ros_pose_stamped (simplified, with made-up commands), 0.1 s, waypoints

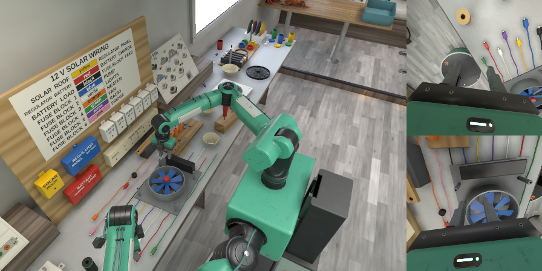R 593 -127 137, 0 0 -100, -99 -14 0, 37. L 408 335 209, 0 1 -100, 76 -65 -1, 56. Base. Camera 14 584 1160, 33 -63 -70, -88 -47 1
right_pose: {position: {x: 0.5928, y: -0.1274, z: 0.1365}, orientation: {x: 0.755, y: -0.656, z: -0.002, w: 0.000}}
right_gripper: {position: 0.0367}
left_pose: {position: {x: 0.4083, y: 0.3350, z: 0.2087}, orientation: {x: -0.909, y: -0.418, z: 0.000, w: 0.003}}
left_gripper: {position: 0.0563}
base: {forward: 0.0000, left: 0.0000, turn_left: 0.000}

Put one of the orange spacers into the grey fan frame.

right_pose: {position: {x: 0.6577, y: -0.2288, z: 0.1465}, orientation: {x: 0.723, y: -0.691, z: -0.001, w: 0.002}}
right_gripper: {position: 0.0337}
left_pose: {position: {x: 0.4079, y: 0.3359, z: 0.2081}, orientation: {x: -0.909, y: -0.418, z: 0.001, w: 0.005}}
base: {forward: -0.0003, left: 0.0008, turn_left: 0.000}
